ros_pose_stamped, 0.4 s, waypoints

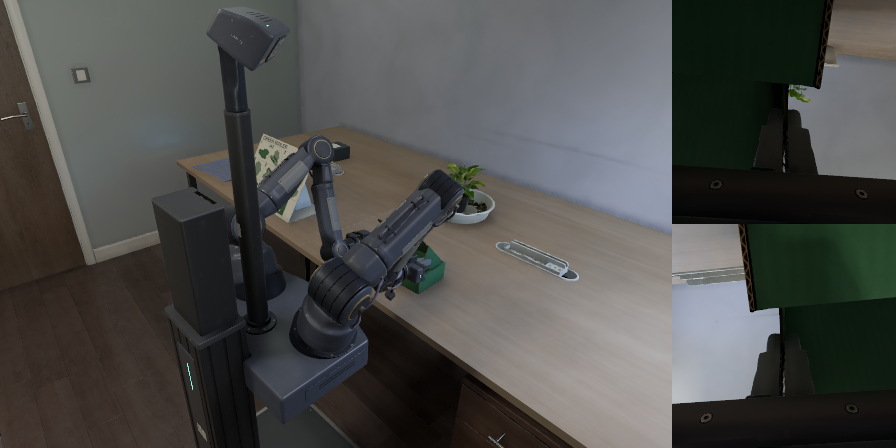R 533 -98 103, 98 -1 -19, 1 100 1, 2. L 533 94 103, 98 1 -19, -2 100 -2, 2. Base. Camera -468 -763 848, 60 65 -46, 73 -68 0
right_pose: {position: {x: 0.5332, y: -0.0984, z: 0.1027}, orientation: {x: 0.007, y: 0.772, z: 0.001, w: 0.636}}
right_gripper: {position: 0.0019}
left_pose: {position: {x: 0.5332, y: 0.0945, z: 0.1030}, orientation: {x: -0.011, y: 0.770, z: -0.001, w: 0.638}}
left_gripper: {position: 0.0019}
base: {forward: 0.0000, left: 0.0000, turn_left: 0.000}

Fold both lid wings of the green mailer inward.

right_pose: {position: {x: 0.5341, y: -0.0983, z: 0.1029}, orientation: {x: 0.009, y: 0.771, z: 0.002, w: 0.637}}
right_gripper: {position: 0.0259}
left_pose: {position: {x: 0.5338, y: 0.0949, z: 0.1034}, orientation: {x: -0.011, y: 0.771, z: -0.002, w: 0.637}}
left_gripper: {position: 0.0000}
